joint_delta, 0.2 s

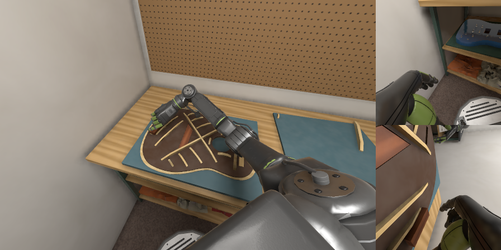R joints 48 26 -28 64 92 -80 -131, 602 -141 944, 60 44 -67, -59 81 0, 64, tips 15 -7 124, 15 100 125, 6 43 74, -10 40 66, -22 39 60. L joints -60 8 14 135 38 -47 1, 146 220 773, -8 -38 -92, -98 -13 14, 96, tips 15 12 123, 21 -106 124, 4 -106 125, -13 -107 122, -28 -104 102. Torso joints 461. Base. Head -29 46. Camera 91 -39 1433, 61 -33 -72, -48 -88 0

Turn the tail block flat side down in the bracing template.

R493496503491499509488501t500500500i501501500m500500500r500500500l500500499 Lt500500500 B500500500 E501500
